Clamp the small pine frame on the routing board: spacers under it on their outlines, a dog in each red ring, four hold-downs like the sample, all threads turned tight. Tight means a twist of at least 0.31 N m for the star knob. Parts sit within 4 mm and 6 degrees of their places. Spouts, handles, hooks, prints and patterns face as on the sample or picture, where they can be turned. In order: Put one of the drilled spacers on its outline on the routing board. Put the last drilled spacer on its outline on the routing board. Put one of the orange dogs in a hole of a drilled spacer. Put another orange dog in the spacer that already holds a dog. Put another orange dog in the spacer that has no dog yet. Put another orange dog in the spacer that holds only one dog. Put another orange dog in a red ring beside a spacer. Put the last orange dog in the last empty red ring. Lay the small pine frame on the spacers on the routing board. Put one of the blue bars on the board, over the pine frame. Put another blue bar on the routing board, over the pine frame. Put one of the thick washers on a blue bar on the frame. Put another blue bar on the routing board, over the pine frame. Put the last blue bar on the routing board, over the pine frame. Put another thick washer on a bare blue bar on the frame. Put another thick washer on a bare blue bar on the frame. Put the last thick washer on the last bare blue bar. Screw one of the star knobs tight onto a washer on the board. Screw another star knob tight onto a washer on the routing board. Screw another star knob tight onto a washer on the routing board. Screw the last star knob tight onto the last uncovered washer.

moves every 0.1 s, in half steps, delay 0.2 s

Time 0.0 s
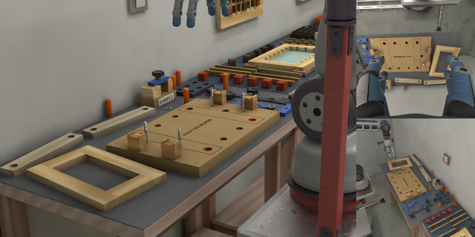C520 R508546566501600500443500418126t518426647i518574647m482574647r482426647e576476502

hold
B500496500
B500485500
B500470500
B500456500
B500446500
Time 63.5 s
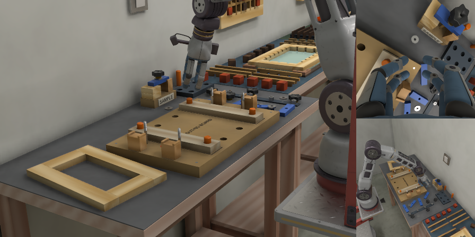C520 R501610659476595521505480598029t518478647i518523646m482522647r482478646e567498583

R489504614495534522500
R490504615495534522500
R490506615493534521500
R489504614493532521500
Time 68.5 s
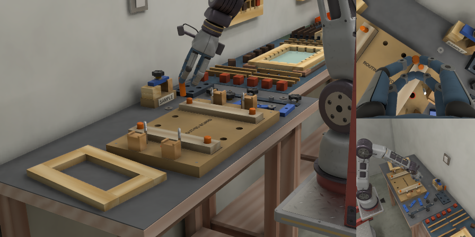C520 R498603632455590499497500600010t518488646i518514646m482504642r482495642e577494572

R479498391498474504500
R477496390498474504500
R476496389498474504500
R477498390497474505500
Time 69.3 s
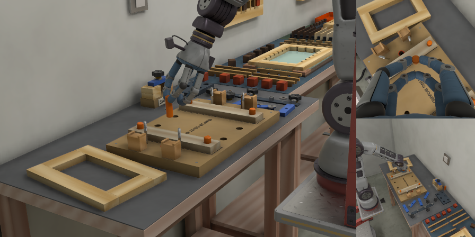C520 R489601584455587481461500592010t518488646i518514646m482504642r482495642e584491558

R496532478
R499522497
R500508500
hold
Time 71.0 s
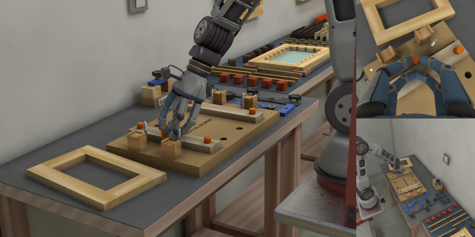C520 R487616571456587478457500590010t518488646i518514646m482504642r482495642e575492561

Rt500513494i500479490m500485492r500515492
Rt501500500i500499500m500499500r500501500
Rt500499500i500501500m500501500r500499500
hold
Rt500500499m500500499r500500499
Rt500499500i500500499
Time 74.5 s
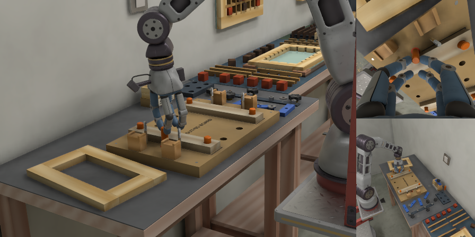C520 R487613572510599504456500590014t518486647i518516647m482513647r482487647e557497558

R500514500t500533479i500454466m500464472r500536472
R500520500
R500524500
R500524500
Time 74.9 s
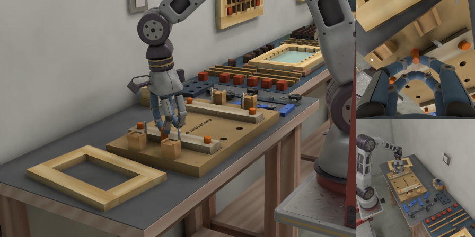C520 R487613572510599504456500590010t518488645i518514646m482505642r482496642e557497558

R502520501
R502512501
hold
R500510500
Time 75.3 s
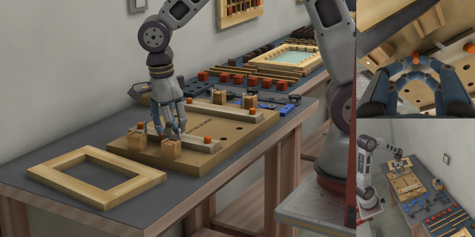C520 R487618572510599504456500590010t518488645i518514646m482505642r482496642e555498558

hold
R500508500t500525486i500462477m500471481r500529481
R500506500t500509497i500486495m500489495r500511495
R500502500t500499500i500499500m500499500r500501500
Ri500501500m500500499r500500499
Rt500500499m500500499r500500499
Rt500500499m500500499r500500499
R502498501t500498500i500502500m500502500r500498500
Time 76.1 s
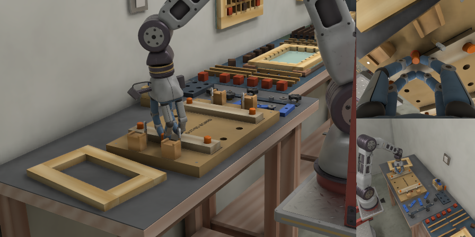C520 R486617572509599504456500590014t518486646i518516646m482507644r482494644e555498558

R502486501t500493500i500507500m500509501r500490501
R500470504t500487501i500512500m500515503r500485503
R499456527500494500500t500487501i500512500m500518503r500482503
R498452554499488502500t500488501i500511500m500517502r500483502
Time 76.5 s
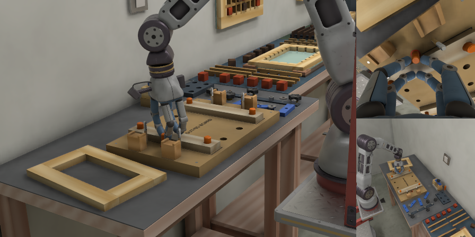C520 R487617572510599504456500590020t518483645i518518646m482510643r482491643e555497558

R497462582498474504500t500494501
R496478600495462504500i500503500m500507500r500493500
R496488609494454506500
R498492610496448507500
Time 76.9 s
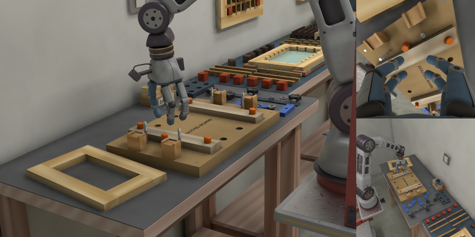C520 R486608582508600504448501585048t518468647i518532646m482529646r482471646e560496561

R498494610496446507500
R498496610498446508500
R496496609498446508500
R496494609500446509500
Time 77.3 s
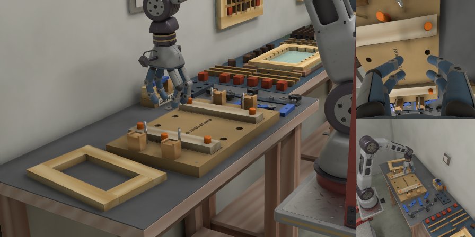C520 R485606605502600501421501561049t518467647i518532646m482532646r482468646e559497569

R496494609500446509500
R498494610502446508500
R498496610502446508500
R496494609501448510500
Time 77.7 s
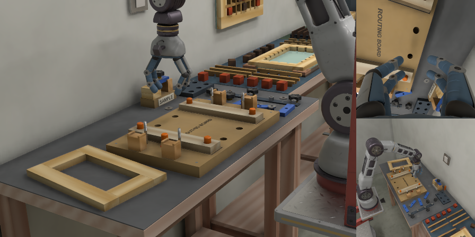C520 R484604628496600499404496527049t518467647i518532646m482533646r482468646e556500579

R496494609503448511500
R496496609506446510500
R498496610506446510500
R496496609506448510500
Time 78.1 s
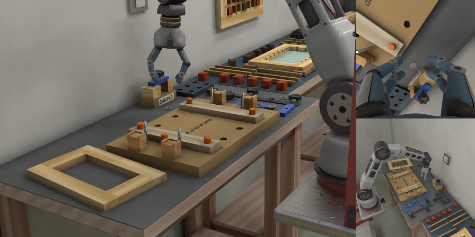C520 R484603648490599497401490494049t518467647i518532646m482533646r482468646e553506592

R498494610506450510500
R497494607506454510500
R497498603505466507500
R496500591503480506500
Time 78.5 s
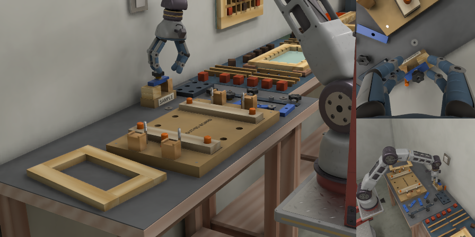C520 R483602674484599495413483453049t518467647i518532646m482533646r482468646e550515606

R498506567503490504500
R499508540
R498508517
hold
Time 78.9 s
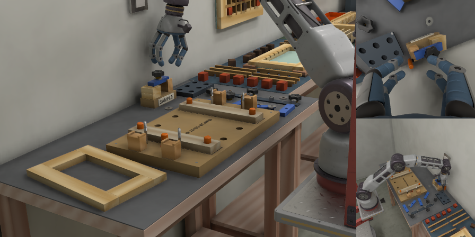C520 R482602693480598494424481438049t518467647i518532646m482533646r482468646e547527619

hold
hold
Rt500492499i500510500m500490500r500509500
Rt500475499i500521500m500489500r500511500
Rt500481501
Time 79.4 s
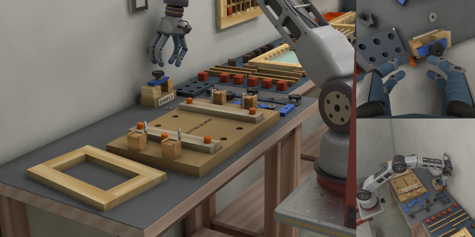C520 R482603695480598494424481438049t518467647i518532646m482533646r482468646e547529621

Rt500481499i500521498
Rt500478495i500521496
Rt500478494i500521495
Rt500483495i500519494
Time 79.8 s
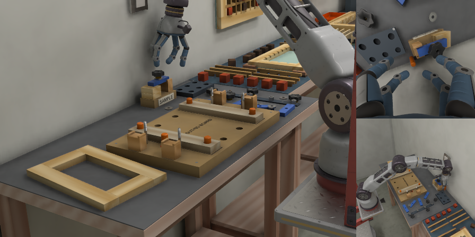C520 R482603695480598494424481438093t518445647i518554646m482522646r482478646e547529621

Rt500489497i500514495
Rt500491498i500510497
Rt500492497i500507498
Rt500492497i500506499
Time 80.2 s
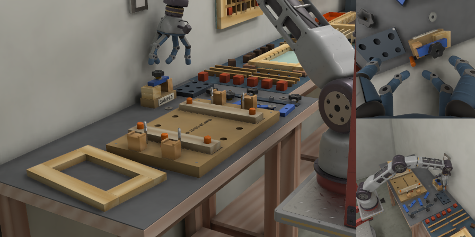C520 R482603695480598494424481438126t518421641i518577640m482522646r482479646e547529621

Rt500492496i500506498
Rt500492496i500506497
R497508501t500493496i500507497
R495520504t500493496
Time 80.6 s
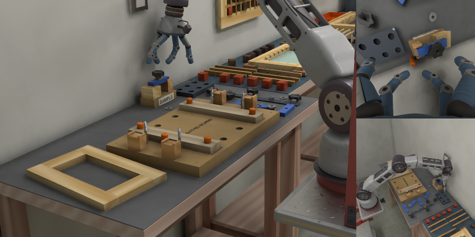C520 R482603695480598494424481438126t518410637i518587638m482522646r482479646e547529621

R492534507500502500500t500493495i500505497
R489542508t500495496i500506497
R490540506
R493528505t500500499i500505497
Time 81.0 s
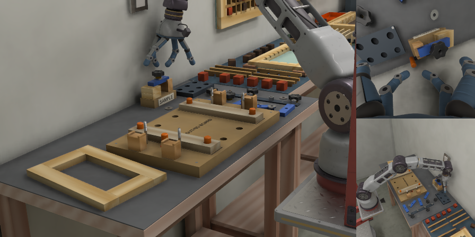C520 R481607696480598494424481438126t518400631i518594635m482522646r482479646e546531622

R496514503i500505496
Rt500502501
Rt500503502
hold
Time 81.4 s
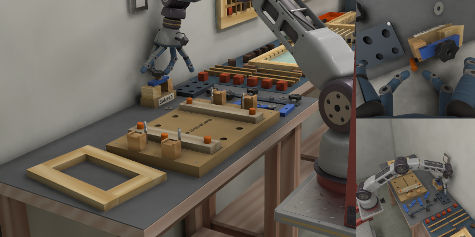C520 R479613697480598494424481438126t518398629i518601630m482522646r482479646e544534624

Rt501500500
R500504500
R498508499
R497512501t500499499
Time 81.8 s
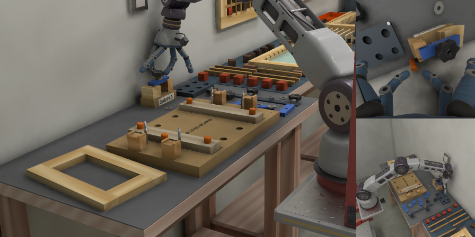C520 R479613697480598495424481438126t518401631i518603628m482522646r482479646e544534623

R499512502
R500512500
R500512500t500502501
R498512499
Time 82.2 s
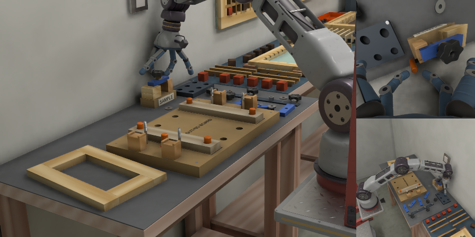C520 R479615697480598495424481438126t519400630i518603628m482522646r482479646e544534624

R500512500
R500512500
R499512502
R500512500
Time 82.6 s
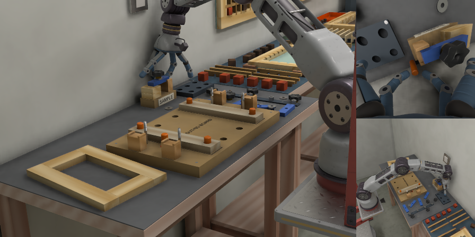C520 R479617697480598495424481438126t519401631i518603628m482522646r482479646e544535624

hold
hold
hold
Rt500510508m500491501r500509501
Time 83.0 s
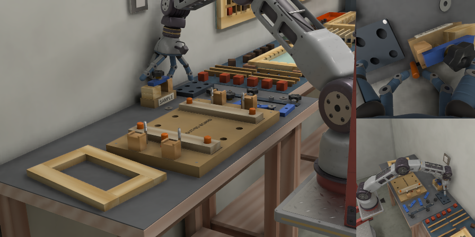C520 R479620697480598495424481438126t519402631i518603628m482522646r482479646e543536625

Rt500502502
Rt500498498m500490500r500510500
Rt500493495m500490499r500510499
Rt500496497m500488498r500512498
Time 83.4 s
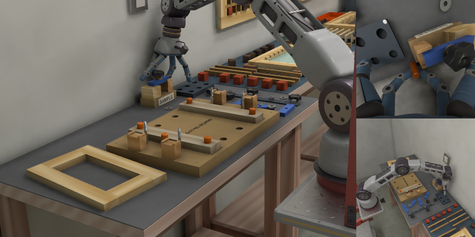C520 R479620697480598495424481438126t519406635i518603628m482516648r482484647e543536625

Rt500499499m500487498r500513498
Rm500486497r500514497
hold
Rm500485495
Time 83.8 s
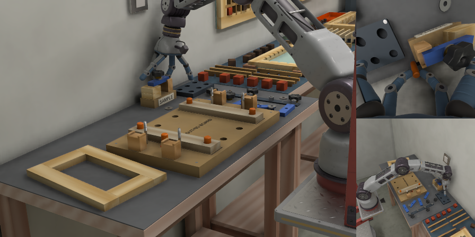C520 R479620697480598495424481438126t519401631i518603628m482515650r482486649e543535624

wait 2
R500496500
R500482500
R500460500
R501438498m500486495r500515495
R509416487500498500500
